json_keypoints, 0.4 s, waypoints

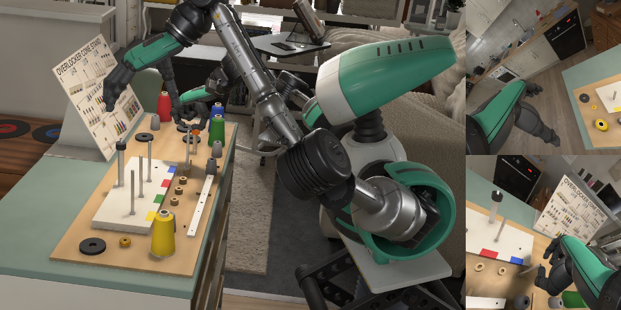R 457 -334 1004, 5 -3 -100, 86 -51 6, 8, tips 18 30 106, 18 63 107, 6 44 74, -10 40 66, -21 39 60. L 584 121 1250, 0 0 -100, -100 0 0, 96, tips 15 12 123, 21 -106 124, 4 -106 125, -13 -107 122, -28 -104 102. Base. Camera 602 1126 1627, -17 -89 -43, -99 15 8
{"right": {"points": [450.6, -330.8, 1124.1, 444.4, -326.7, 1003.5, 468.8, -341.3, 1005.1], "thumb": [17.8, 30.1, 106.2], "index": [18.0, 63.4, 107.5], "middle": [6.3, 43.7, 74.0], "ring": [-9.8, 40.5, 66.3], "little": [-21.0, 38.8, 59.8]}, "left": {"points": [584.0, 121.0, 1370.4, 526.1, 120.7, 1250.4, 642.1, 120.8, 1250.4], "thumb": [15.1, 12.0, 123.1], "index": [21.1, -105.7, 124.2], "middle": [4.0, -106.2, 125.3], "ring": [-12.5, -106.9, 121.5], "little": [-28.1, -104.4, 102.2]}, "base": [0.0, 0.0, 0.000]}

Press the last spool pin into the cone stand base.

{"right": {"points": [450.5, -331.0, 1107.0, 444.7, -326.9, 986.4, 468.9, -341.4, 988.0], "thumb": [17.8, 29.9, 106.2], "index": [18.0, 63.3, 107.4], "middle": [6.2, 43.9, 73.4], "ring": [-9.9, 40.5, 66.3], "little": [-20.7, 38.7, 59.8]}, "left": {"points": [583.5, 121.0, 1370.7, 525.6, 120.7, 1250.7, 641.6, 120.8, 1250.8]}, "base": [-0.1, 0.0, 0.000]}
